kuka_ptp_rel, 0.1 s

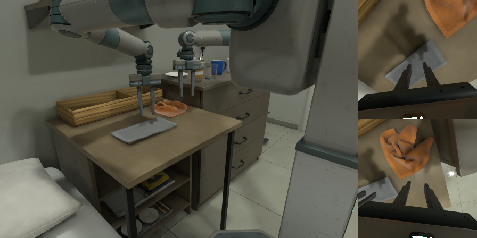R joints 73 44 -82 107 -95 87 -88, 551 -205 868, -10 10 -99, -50 -87 -4, 46. L joints 88 15 -109 92 92 -75 47, 567 33 829, -10 6 -99, -50 -87 0, 39. Torso joints 715. Base. Camera -176 597 1160, 65 -67 -37, -72 -70 -1

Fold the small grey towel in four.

R: PTP_REL {A1 0.16, A2 1.83, A3 -0.55, A4 1.17, A5 -0.18, A6 -1.15, A7 -4.36}
R: GRIP(48.8)
L: PTP_REL {A1 -0.31, A2 -1.44, A3 -0.35, A4 -0.12, A5 -1.07, A6 0.16, A7 5.35}
SET_torso({t1 1.3})
